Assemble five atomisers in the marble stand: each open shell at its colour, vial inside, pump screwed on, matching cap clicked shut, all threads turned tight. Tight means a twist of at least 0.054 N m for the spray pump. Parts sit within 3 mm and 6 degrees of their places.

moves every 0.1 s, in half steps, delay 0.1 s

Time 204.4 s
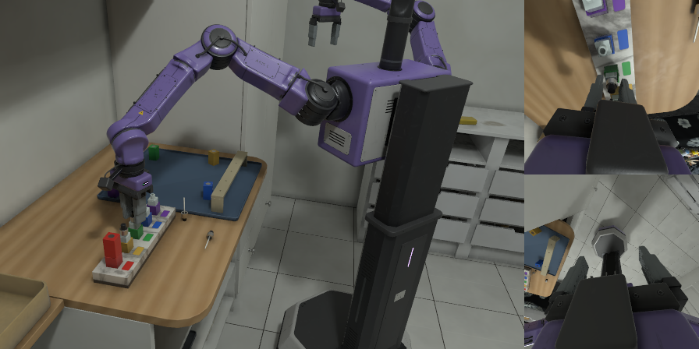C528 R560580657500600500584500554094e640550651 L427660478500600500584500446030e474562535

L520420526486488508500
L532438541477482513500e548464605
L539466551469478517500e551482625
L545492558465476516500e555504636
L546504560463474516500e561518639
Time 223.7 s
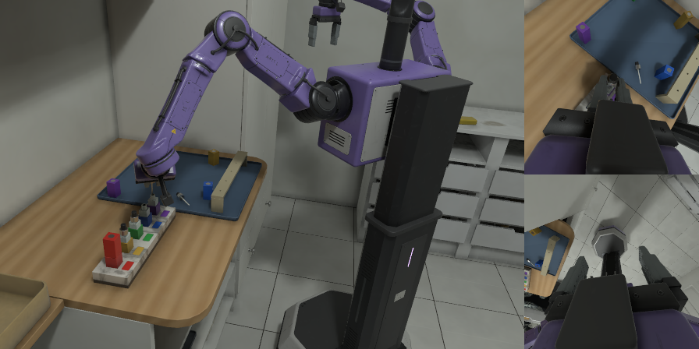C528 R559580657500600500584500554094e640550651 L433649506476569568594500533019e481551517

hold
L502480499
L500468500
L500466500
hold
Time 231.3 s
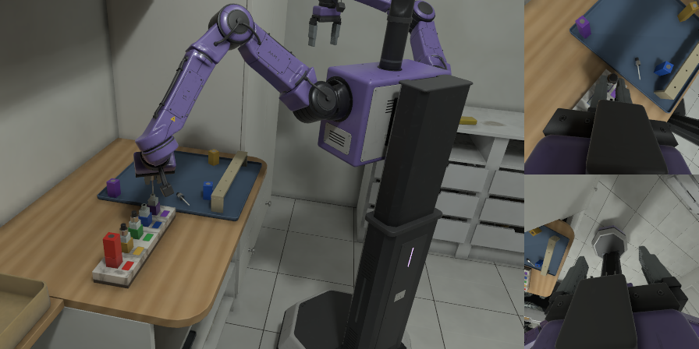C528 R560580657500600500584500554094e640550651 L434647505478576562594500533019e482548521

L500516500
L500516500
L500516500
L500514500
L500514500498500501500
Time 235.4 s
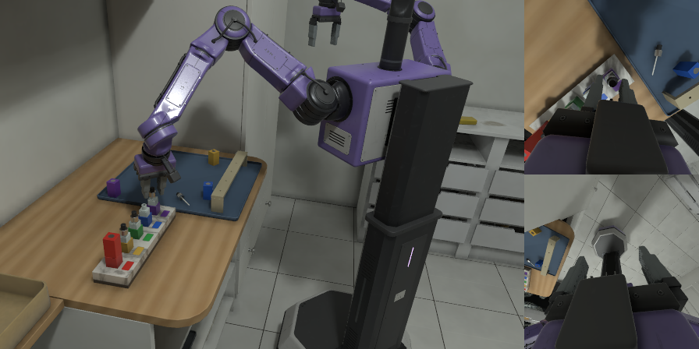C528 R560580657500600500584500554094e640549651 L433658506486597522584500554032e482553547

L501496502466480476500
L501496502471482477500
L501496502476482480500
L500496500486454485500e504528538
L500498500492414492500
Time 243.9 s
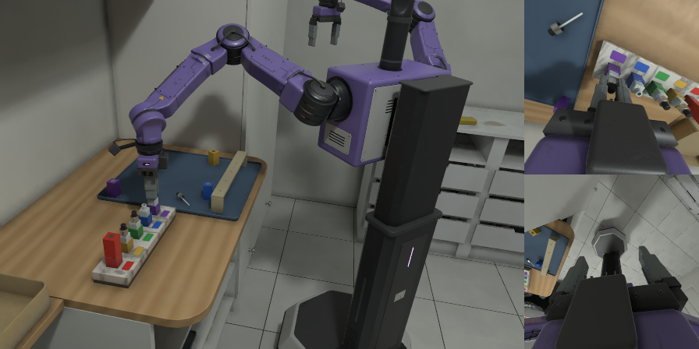C528 R560580657500600500584500554094e640549651 L433660507500600500483500401019e482566562

L500500500500648500500e500500500
L500500500501650502500
L500502500501650502500e500500500
L500502500501650502500
L500500500500648500500e500502500
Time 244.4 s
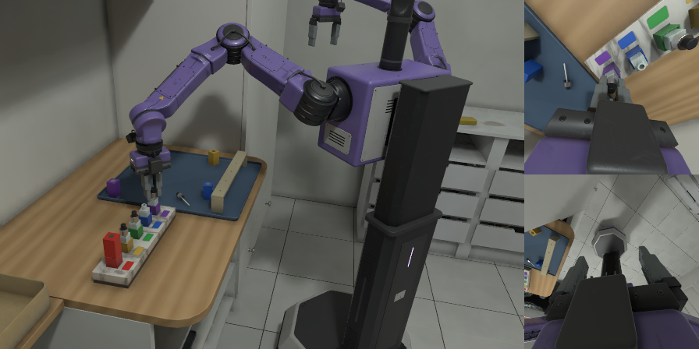C528 R560580657500600500584500554094e640550651 L433660507500600500407500462019e482565562

L500500500500648500500
L498500499500648500500e500500500
L498500499500650500500
L498500501500650500500e500498500
L500500500500650500500
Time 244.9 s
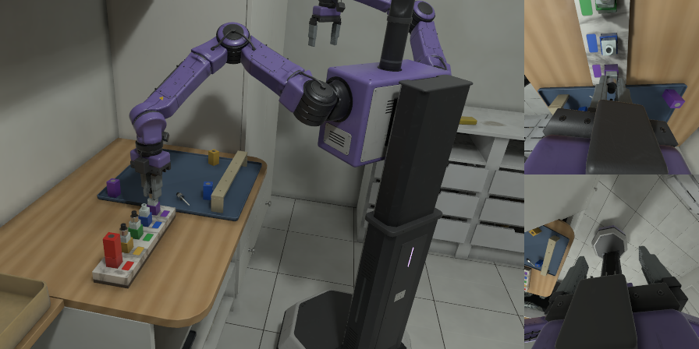C528 R560580657500600500584500554094e640550651 L433660507500600500419500559019e482565561

L500500500500650500500e502494499
L500502500500650500500
L500500500500650500500e499498498
L500500500500648500500
L500500500500648500500e499498498
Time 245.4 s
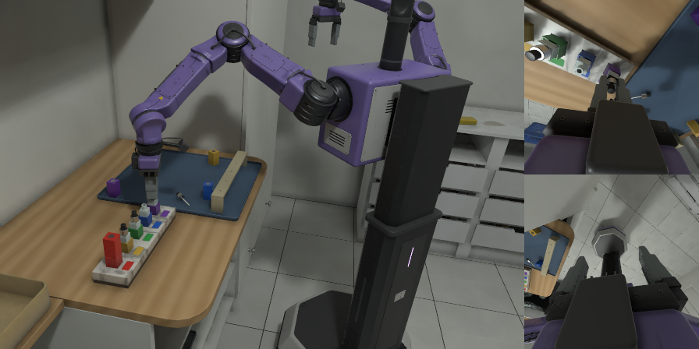C528 R560580657500600500584500554094e640549651 L433660507500600500509500600019e482564561

L500500500500648500500
L500500500500650500500e501496496
L500500500500650500500
L500502500500650500500e500494494
L500502500500650500500e500492494
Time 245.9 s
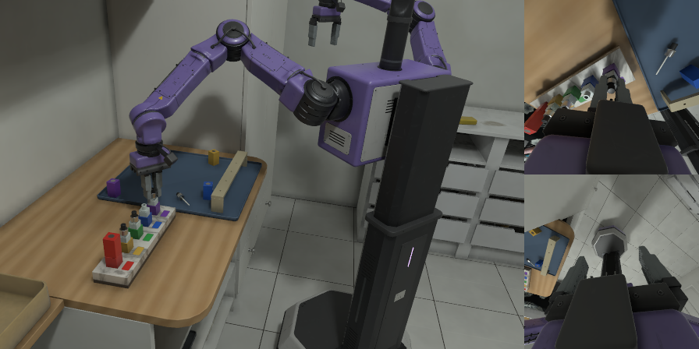C528 R560580657500600500584500554094e640550651 L433661507500600500589500545019e482562559

L500500500500650500500e500494494
L500500500500650500500
L500500500500642500510e500492492
L500500500500604500508
hold
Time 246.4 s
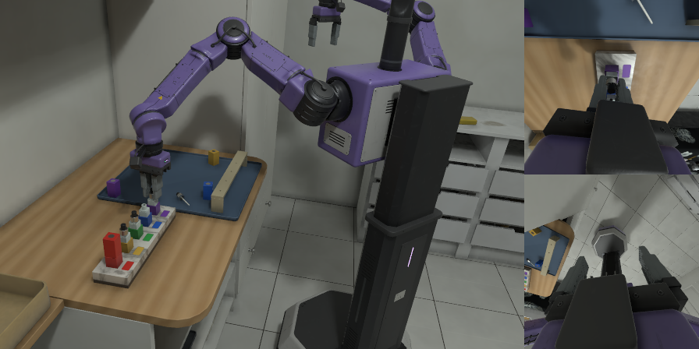C528 R560580657500600500584500554094e640549651 L433661507500600500585500448028e482561558

hold
L500500500500498500500
L500500500500456500500
L500500500500412500500e500508506
L500500500501374502500
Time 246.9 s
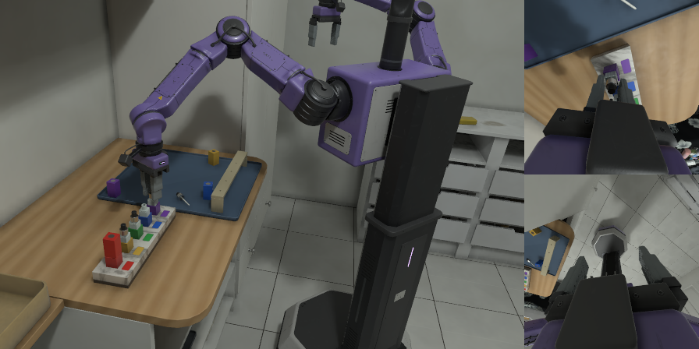C528 R560580657500600500584500554094e640549651 L433661507500600500579500438027e482561558

L500500500501358502500e499512511
L500500500500354500500
L500500500500352500500e499512511
L500500500500352500500
L500500500500352500500e500510508
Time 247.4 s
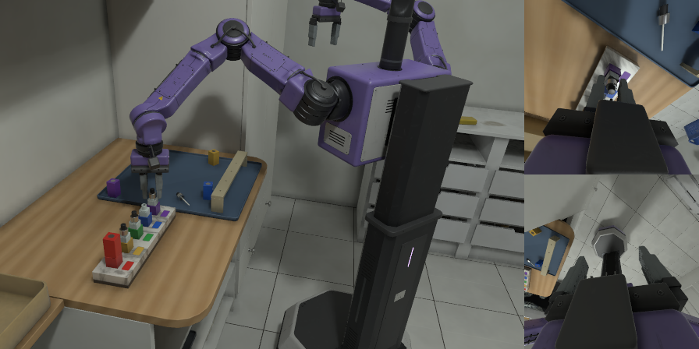C528 R560580657500600500584500554094e640549651 L433661507500600500597500525027e482562559

L500498500500352500500
L502498499500352500500e500508506
L502500499500352500500
L502500499500352500500e500508508
L500500500500352500500
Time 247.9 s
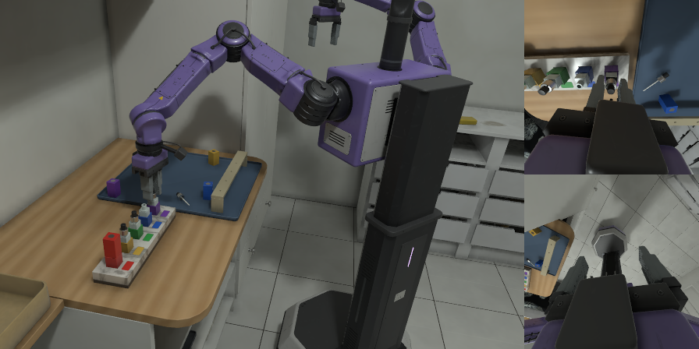C528 R560580657500600500584500554094e640550651 L433661507500600500521500598027e482564561

L500500500501352502500e500508506
L500500500501352502500
L500500500501352502500e499508504
L500500500500352500500
L500500500500352500500e499508504
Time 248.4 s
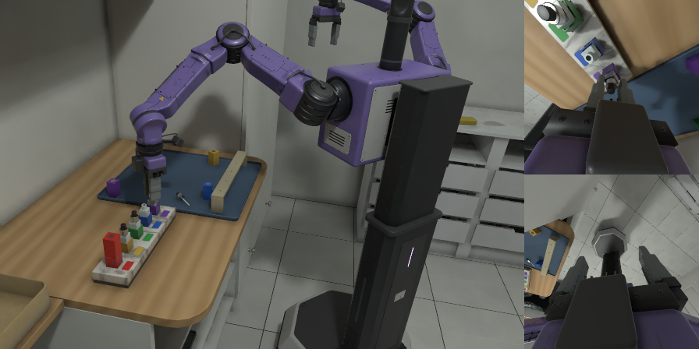C528 R560580657500600500584500554094e640550651 L433661507500600500435500576027e482565561

L500500500500352500500
L500500500500352500500e499506504
L500498500500352500500
L500500500500354500500e499506504
L500500500501354502500
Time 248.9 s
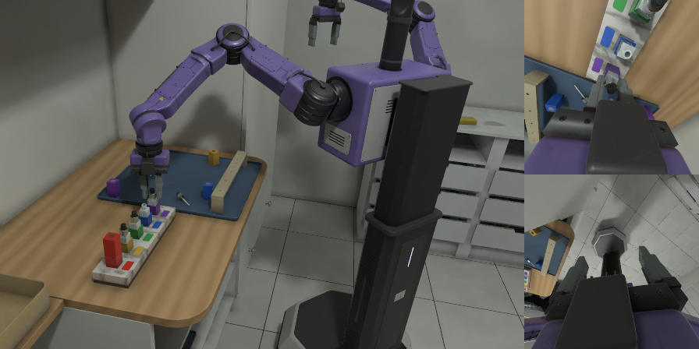C528 R560580657500600500584500554094e640549651 L433661507500600500403500475027e482566562

L500500500501352502500e501504504
L500500500501352502500
L500498500500360500500e501504504
L500500500500398500500
L500500500500440500500
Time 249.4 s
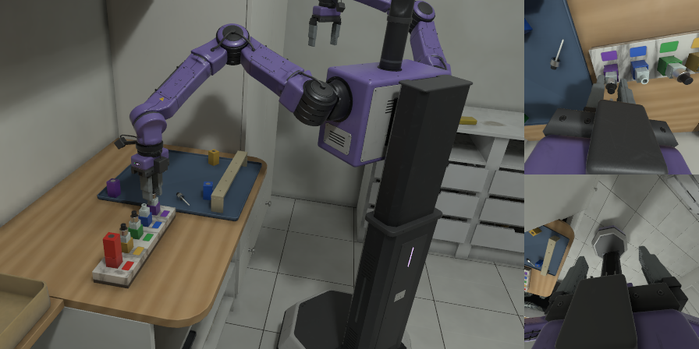C528 R560580657500600500584500554094e640550651 L433661507500600500468500405027e482566562

hold
L500500500500494500484
hold
hold
hold
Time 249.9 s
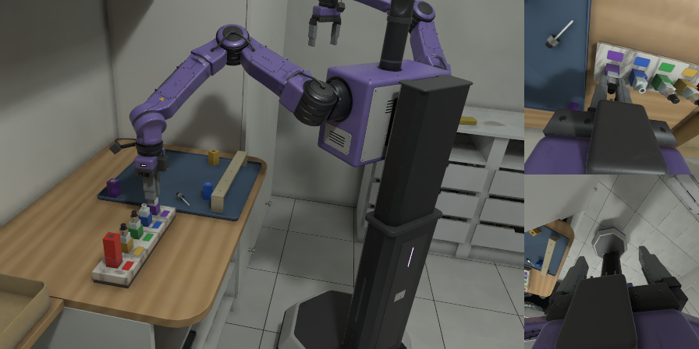C528 R560580657500600500584500554094e640550651 L433661507500600500484500401019e482566562

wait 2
L500498500500544500500
L500500500500590500500e501500502
L500500500500630500500
L500500500500644500500e501502502
L500500500500646500500
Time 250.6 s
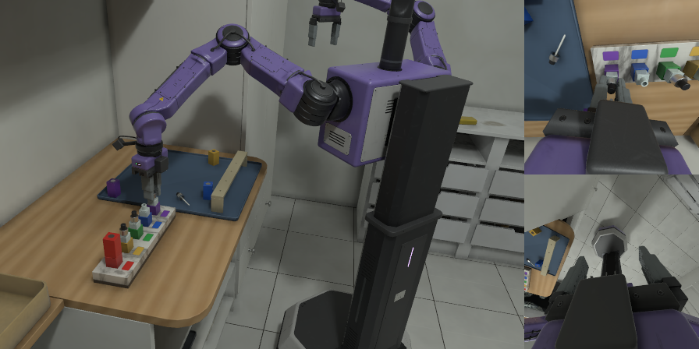C528 R560580657500600500584500554094e640550651 L433661507500600500442500419019e482566562

L500500500500646500500e500500500
L500500500500648500500
L500500500500648500500e500498500
L500500500500648500500
L500500500500648500500e500498500
